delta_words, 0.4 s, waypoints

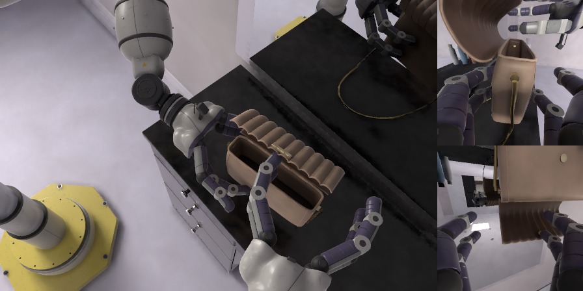R 197 658 239, 47 6 88, -88 2 47, 169, tips 29 -98 235, 29 97 235, -29 98 235, -29 -97 235. L 96 810 346, 79 14 -59, -60 0 -80, 133, tips 29 121 227, 29 -38 232, -29 -47 232, -29 46 235. Camera 1018, 0 89 46, 100 0 0

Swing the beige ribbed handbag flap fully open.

R left 28 down 15 near 40 tipaway 0 open 1t500499500i500500500m500500500r500500500 L left 1 up 1 tipaway 0 close 15i499521493m500529492r500453484
